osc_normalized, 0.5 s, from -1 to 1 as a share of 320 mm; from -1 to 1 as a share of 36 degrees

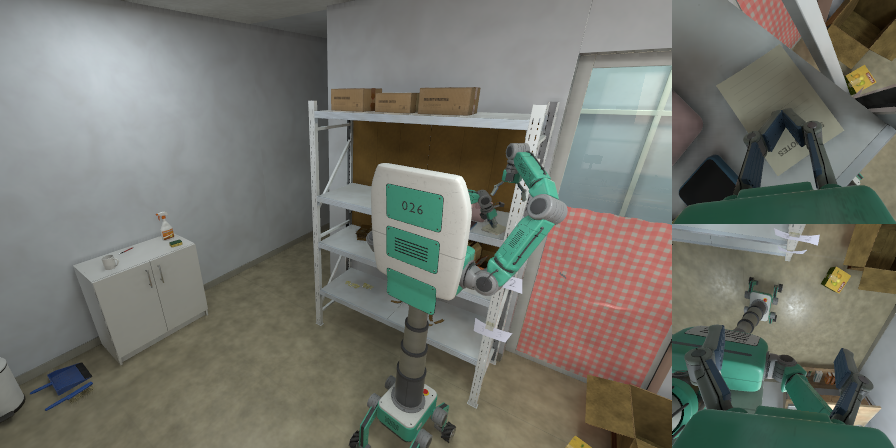R 334 -222 797, 0 0 -100, 0 -100 0, 116. L 656 -101 518, 44 -28 -86, -54 -84 -1, 0. Base. Camera -1259 -616 1269, 67 63 -39, 68 -73 -1

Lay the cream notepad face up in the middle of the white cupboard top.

[0.001, 0.000, 0.000, 0.000, 0.000, 0.000, -1.00, -0.047, 0.022, 0.037, -0.001, -0.006, 0.015, 0.31, 0.000, 0.000, 0.000]
